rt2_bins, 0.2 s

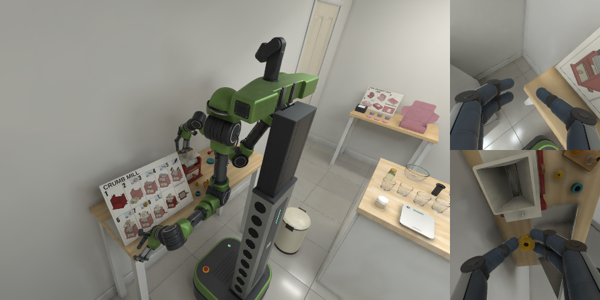R 449 127 229, 7 28 -96, -99 11 -4, 16, tips 0 -17 145, 12 15 146, -12 17 146. L 170 592 46, 41 50 -77, 78 -63 0, 32, tips 0 25 145, 12 -24 146, -12 -24 147. Base. Camera -421 886 981, 49 -69 -53, -76 -64 11

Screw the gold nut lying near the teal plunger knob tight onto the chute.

0 130 126 122 108 122 148 254 128 128 128 128 128 128 128 128 128 128 128 128 128 128 128 190 128 128 128 128 128 128 128 128 128 128 128 128
